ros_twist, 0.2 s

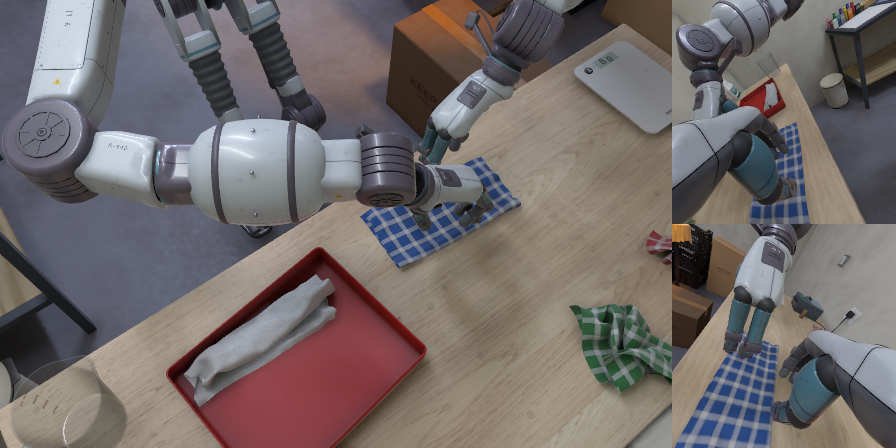R 759 -28 935, 3 6 -100, 33 94 6, 44, tips 21 26 153, 30 90 155, 6 90 154. L 655 62 935, 2 -6 -100, -17 98 -6, 44, tips 21 -26 153, 30 -90 155, 6 -90 155. Base. Camera 1067 -472 1790, -41 29 -87, 58 81 0

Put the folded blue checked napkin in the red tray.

right_twist: {linear: {x: -0.002, y: 0.102, z: -0.021}, angular: {x: -0.14, y: 0.05, z: 0.54}}
right_gripper: {position: 0.044}
right_thumb: {thumb_x: 0.000, thumb_y: 0.000, thumb_z: 0.000}
right_index: {index_x: 0.000, index_y: 0.000, index_z: 0.000}
right_middle: {middle_x: 0.000, middle_y: 0.000, middle_z: 0.000}
left_twist: {linear: {x: 0.023, y: -0.081, z: -0.026}, angular: {x: 0.15, y: 0.04, z: -0.62}}
left_gripper: {position: 0.044}
left_thumb: {thumb_x: 0.000, thumb_y: 0.000, thumb_z: 0.000}
left_index: {index_x: 0.000, index_y: 0.000, index_z: 0.000}
left_middle: {middle_x: 0.000, middle_y: 0.000, middle_z: 0.000}
cmd_vel: {linear: {x: 0.000, y: 0.000}, angular: {z: 0.00}}
